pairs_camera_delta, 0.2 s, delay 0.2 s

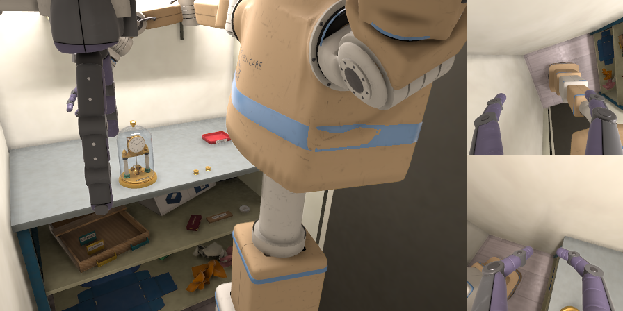R -455 -133 1003, -48 87 -12, -72 -31 62, 38, tips 0 -28 146, 0 27 147. L -116 -3 320, -3 90 43, -26 -42 87, 126, tips 0 75 146, 0 -74 147. Base. Camera 1507, 4 -90 -43

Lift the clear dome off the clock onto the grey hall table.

R: position x=-8 y=+5 z=+11 rotation rx=-1.0 ry=+6.0 rz=+4.5 grip=+1 thumb thumb_x=+0 thumb_y=+0 thumb_z=+0 index index_x=+0 index_y=+0 index_z=+0 | L: position x=+0 y=+0 z=+0 rotation rx=+0.0 ry=+0.0 rz=+0.1 | base forward=+0 left=+0 turn_left=+0.0
